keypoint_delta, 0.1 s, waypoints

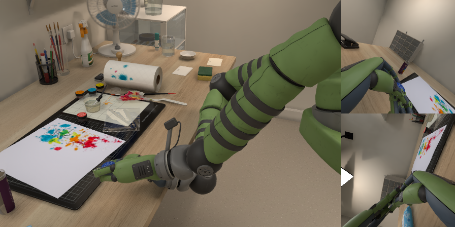R -137 534 635, -67 -33 -67, -72 9 68, 11, tips 20 26 148, 12 68 146, 7 37 67. L -143 520 648, -58 50 65, 77 7 63, 23, tips 16 -13 147, 15 -67 143, 6 -35 79. Camera 646, 0 50 87, 100 -1 0

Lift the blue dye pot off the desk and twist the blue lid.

R500498499492503508508501493t500514499i504476492m500500499 L500501501488497491514500512t499484501i502516495m500500496
